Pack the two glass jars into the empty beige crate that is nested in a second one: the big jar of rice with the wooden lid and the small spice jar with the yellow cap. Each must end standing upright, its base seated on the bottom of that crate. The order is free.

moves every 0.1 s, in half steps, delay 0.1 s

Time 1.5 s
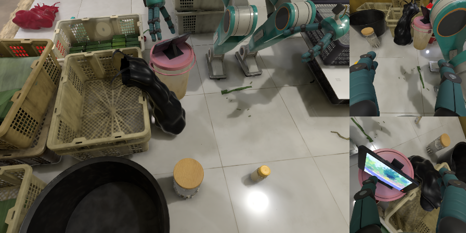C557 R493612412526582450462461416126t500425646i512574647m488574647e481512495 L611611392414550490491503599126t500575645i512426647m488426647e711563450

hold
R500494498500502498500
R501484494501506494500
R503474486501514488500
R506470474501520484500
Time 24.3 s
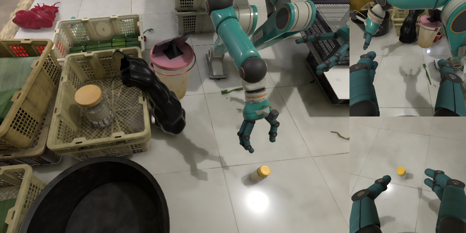C557 R573646313523577440407499464072t500455646i512544647m488544646e542591420 L618611379414550490491503599126t500575645i512426647m488426647e712563442

R524540498500494500500
R510520501
R502506500
R500500500
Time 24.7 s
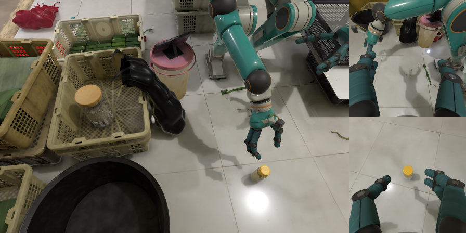C557 R580655313526577441409499460072t500455646i512544647m488544646e544590416 L618611379414550490491504599126t500575645i512426647m488426647e712562442

hold
hold
hold
R500504500 L500504500
R500516502502500500500e496514498 L500514500e495518506
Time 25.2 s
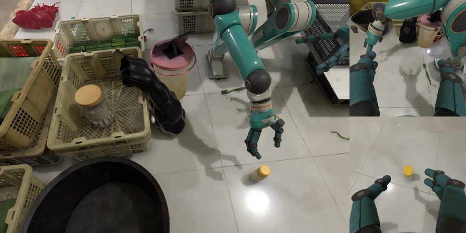C557 R580655313526576441409499460072t500455646i512544647m488544646e544590416 L618611379414550490491504599126t500575645i512426647m488426647e712562442

R500528502e488532497 L500528500e495534506
R500538500e490544499 L500536500e498544504
R500538500e496544502 L500536500e498544504
R500534500e500540502 L500536500e498542504
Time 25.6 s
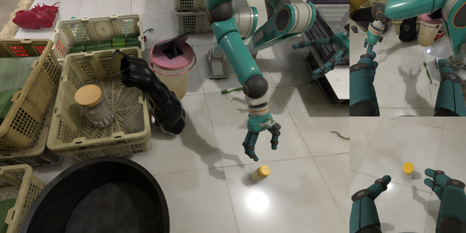C557 R580662313525577442408500460072t500455646i512544647m488544646e542596416 L618618379414550490491503600126t500575645i512426647m488426647e711569443

R500528498e490534497 L500530498e498534502
R500520498e488522497 L500520500e498524502
Le498510504
L500502500
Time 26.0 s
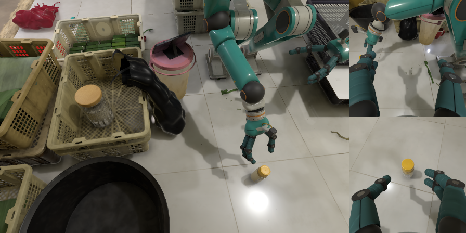C557 R579667313525577442408500460072t500455646i512544647m488544646e541603415 L618623379414550490491503600126t500575645i512426647m488426647e711576444

hold
L500502500
hold
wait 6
R503514492
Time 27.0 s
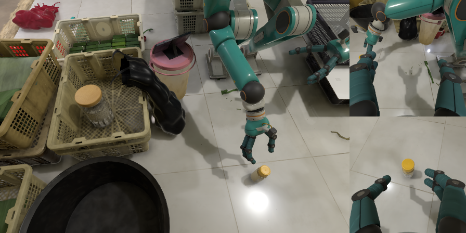C557 R580667313525577442408500460072t500455646i512544647m488544646e541603415 L618623379414550490491503599126t500575645i512426647m488426647e710577444

R508530483
R510548473
R513560467
R513560465
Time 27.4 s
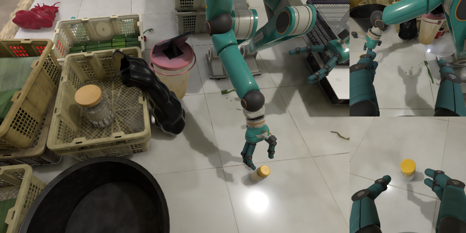C557 R582675308526577442409500460072t500455646i512544647m488544646e542602409 L618623379414550490491503599126t500575645i512426647m488426647e710577444

R511552469t500504500i500496500m500496500
R508542479t500505500i500495500m500495500
R505532484t500505500i500495500m500495500
R503518492500500500500t500505500i500495500m500495500
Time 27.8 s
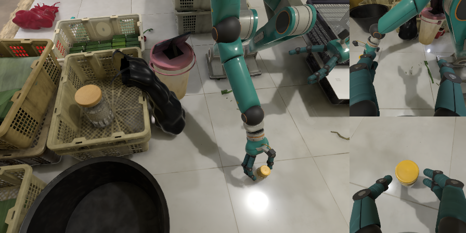C557 R584686303526577441409500460065t500458646i512540647m488540646e546599395 L618623379414550490491503599126t500575645i512426647m488426647e710577444

Rt500505500i500495500m500495500
Ri500497500m500497500
Rt500512498i500491499m500491499
Rt500507500i500493500m500493500
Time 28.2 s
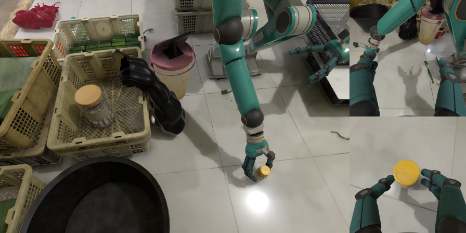C557 R584687302526577441408500460054t500464646i512535647m488536646e547597391 L618623379414550490491503599126t500575645i512426647m488426647e710577444

Rt500512500i500488500m500488500
Rt500503500i500497500m500498500
R500500500t500513496i500491498m500492498
Rt500523491i500484495m500484495
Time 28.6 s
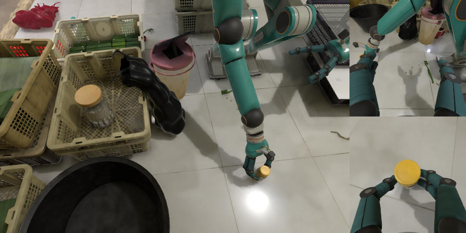C557 R584687302526577441409500460038t500472645i512527647m488528646e547597391 L618623379414550490491503599126t500575645i512426647m488426647e710577444

Rt500526489i500480493m500480494
Rt500527489i500476492m500477493
Rt500527489m500476493
hold
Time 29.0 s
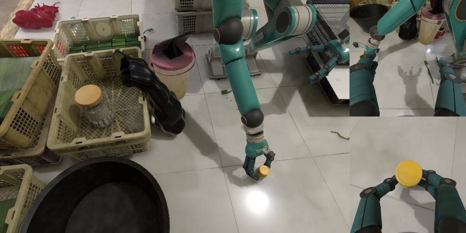C557 R584687302526577441408500460034t500475644i512526646m488527646e547597391 L618623379414550490491503599126t500575645i512426647m488426647e710577444

Rm500477493
R500498500
R492486497
R480472496
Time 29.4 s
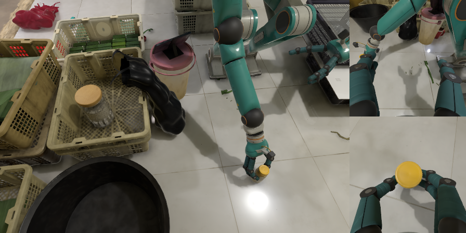C557 R584687302526577442408500460034t500475644i512526646m488527646e547597392 L618623379414550490491503599126t500575645i512426647m488426647e710577444

R466456495500502500500
R460444496
R464448497498502498500
R474464498
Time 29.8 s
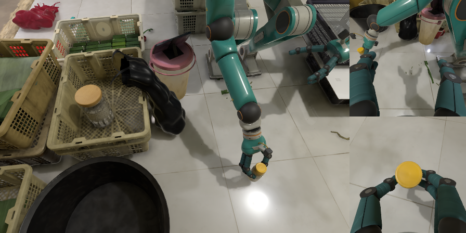C557 R577677301525577441408500461034t500475644i512526646m488527646e541601399 L618623379414550490491503599126t500575645i512426647m488426647e710577444

R486482499
hold
hold
hold
R490484497
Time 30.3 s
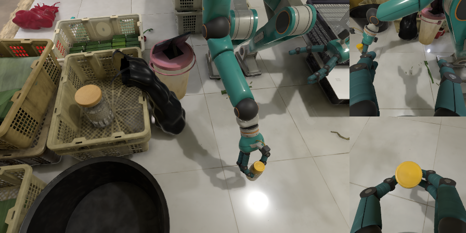C557 R574674301525576441408500461034t500475644i512526646m488527646e538602402 L618623379414550490491503599126t500575645i512426647m488426647e710577444

R478468496500502500500
R462448497e468506515
R448432493500504500500e458504516
R436426494e457504514
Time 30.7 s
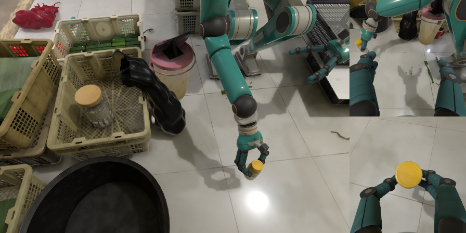C557 R569667300525576440408500462034t500475644i512526646m488526646e535602404 L618623379414550490491503599126t500575645i512426647m488426647e710577444

R428424495500504500500e457502512
R422428497500506500500e453500510
R418432499500508500500
R412440500500508500500
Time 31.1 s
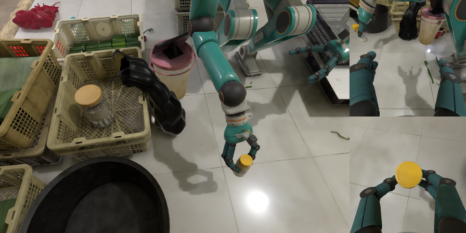C557 R554651299522576440406500465034t500475644i512526646m488526646e525603407 L618623379414550490491503599126t500575645i512426647m488426647e710577444

R407446502500508500500
R405452503500510500500
R403458505500510500500
R401466507500510500500
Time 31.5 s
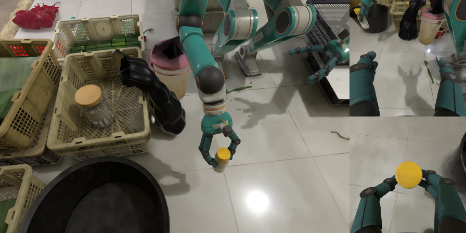C557 R533638299518577438404500472034t500475644i512526646m488526646e514602409 L618623379414550490491503599126t500575645i512426647m488426647e710577444

R397472509500512502500
R397476511500514502500
R397478511500514500500
R397480511500512500500
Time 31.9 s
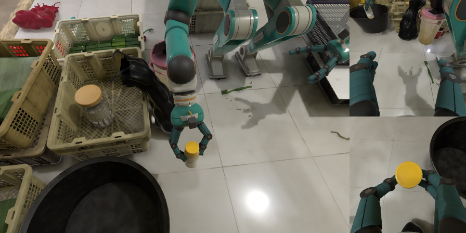C557 R511632301512577437402500481034t500475644i512526646m488526646e504599412 L618623379414550490491503599126t500575645i512426647m488426647e710577444

R394480513500512500500
R396478515500514500500e453478512
R398480517500514500500
R397480525500514502500
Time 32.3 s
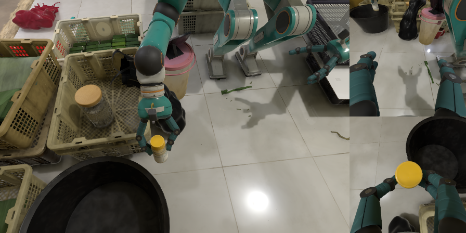C557 R488627304506577436400500490034t500475644i512526646m488526646e494595414 L618623379414550490491503599126t500575645i512426647m488426647e710577444

R401480533500514502500
R404480541500514500500
R407480548500514500500
R413482556500514500500
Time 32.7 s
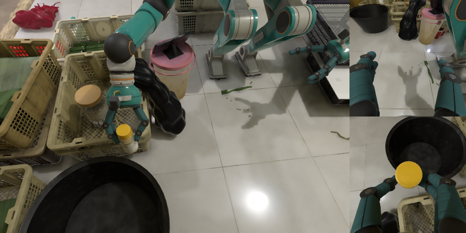C557 R466623311499577436400500501034t500475644i512526646m488526646e486591419 L618623379414550490491503599126t500575645i512426647m488426647e710577444

R418482565500514500500
R425482574500514500500
R431484578500512502500
R436486583500512502500
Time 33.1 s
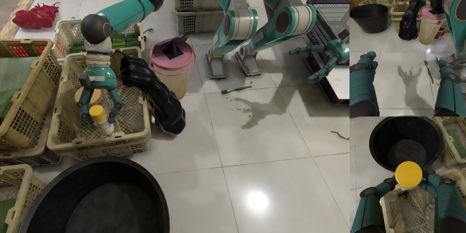C557 R447619325493576436401500511034t500475644i512526646m488526646e481587429 L618623379414550490491503599126t500575645i512426647m488426647e710577444

R440486587500514500500
R442488589500514500500
R444488589500512500500
R444486589502512500500
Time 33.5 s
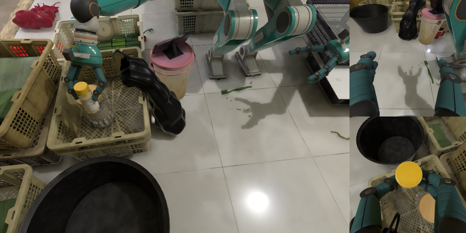C557 R433616344486576437402500521034t500475644i512526646m488526646e480584443 L618623379414550490491503599126t500575645i512426647m488426647e710577444

R444488589502512500500
R444492589500514500500t500526490m500476492
R444498589500514500500e510488541
R446510589500512500500e513492533
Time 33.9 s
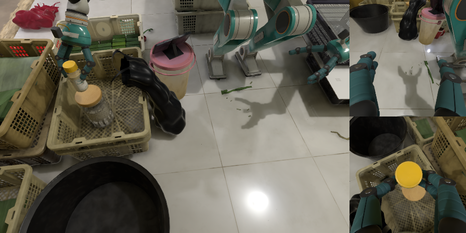C557 R421613364480577439405500531034t500475644i512526646m488526646e481579455 L618623379414550490491503599126t500575645i512426647m488426647e710577444

R450526588500512500500
R457548578500514500500
R466570565500512500500
R478588548500510500500
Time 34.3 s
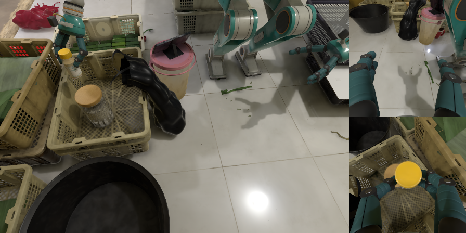C557 R410619383475577441408500540034t500475645i512525646m488526646e484578461 L618623379414550490491504599126t500575645i512426647m488426647e710577444

R491598535500508500500
R500604520502506502500
R507606511502506502500
R510606505
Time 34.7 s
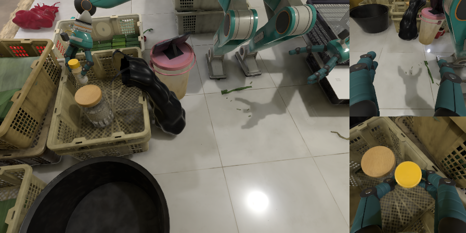C557 R407640391471577442411500545034t500475645i512525646m488526646e489583458 L618623379414550490491503599126t500575645i512426647m488426647e710577444

R510604503500504500500
R510594503
R508582503
R504562502502502500500
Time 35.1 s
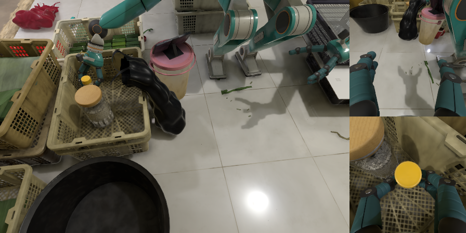C557 R409663392470576443412500547034t500475645i512525646m488526646e491589449 L618623379414550490491503599126t500575645i512426647m488426647e710577444

R504546500502504500500
R502532500
R502522502
R502510502
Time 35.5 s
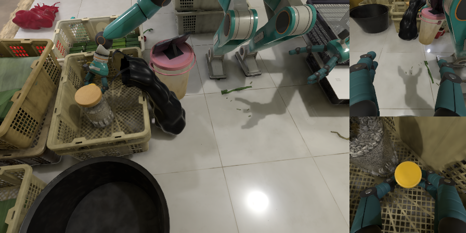C557 R410674392469577444412500548034t500475645i512525646m488526646e490590442 L618623379414550490491503599126t500575645i512426647m488426647e710577444

hold
hold
Rt500514496i500488497m500488497
Rt500499500i500499500m500499500
Rt500499500i500501500m500501500
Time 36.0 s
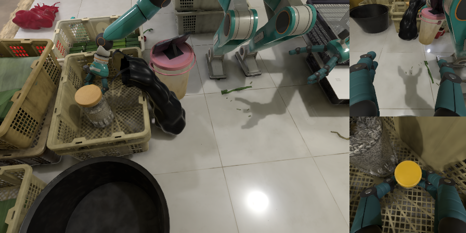C557 R410675392468576444413500548034t500474645i512525646m488526646e489590441 L618623379414550490491503599126t500575645i512426647m488426647e710577444

Rt500498500i500503500m500503500
Rt500498500i500504500m500504500
Rt500492500i500508500m500508500
Rt500489500i500511500m500510500
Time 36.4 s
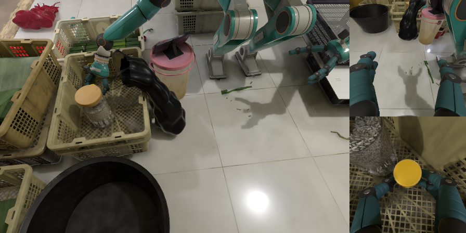C557 R410676392469577444413500548041t500471645i512529646m488529646e489590441 L618623379414550490491503599126t500575645i512426647m488426647e710577444

R500500500i500508500
hold
hold
R500492500
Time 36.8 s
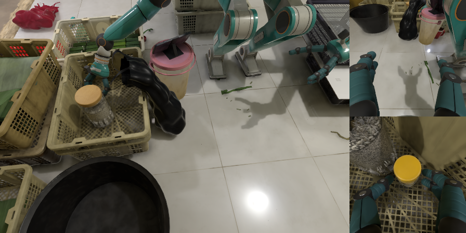C557 R410676392469577444413500549060t500461645i512538646m488538646e489591441 L618623379414550490491503599126t500575645i512426647m488426647e710577444

R500478502
R502462504
R504450504
R505434507e520494546
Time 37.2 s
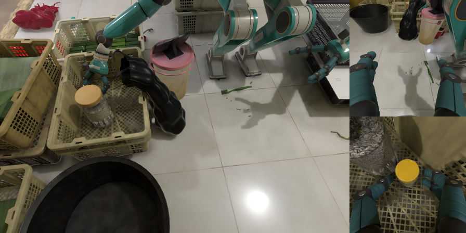C557 R410671393469577444413500549061t500460645i512538646m488538646e491590445 L618623379414550490491503599126t500575645i512426647m488426647e710577444

R505418509
R505406509
R507402509498498500500
R507400509
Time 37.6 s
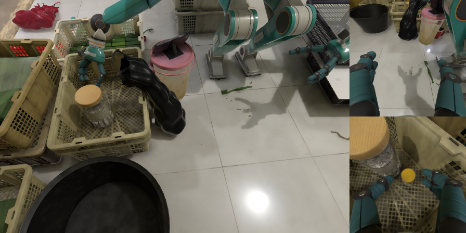C557 R411654394468577445413499549061t500460645i512538646m488538646e495587457 L618623379414550490491503599126t500575645i512426647m488426647e710577444

R505400509
R505404509
R505410509e495476530
R503426506
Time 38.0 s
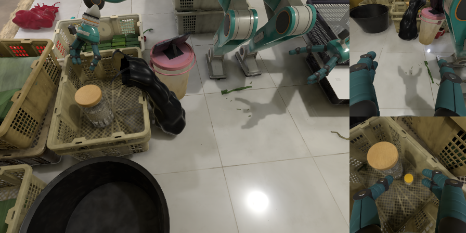C557 R412632396468577444413499549061t500460645i512538646m488538646e495581467 L618623379414550490491503599126t500575645i512426647m488426647e710577444

R502448504
R502468504
hold
R500498500
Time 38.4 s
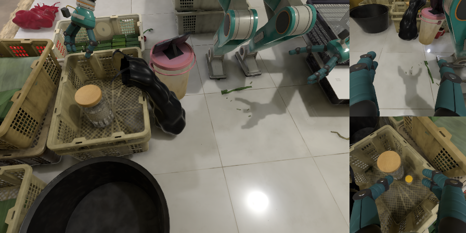C557 R413619398469577444412500548061t500460645i512538646m488538646e494578471 L618623379414550490491503599126t500575645i512426647m488426647e710577444

hold
hold
hold
hold
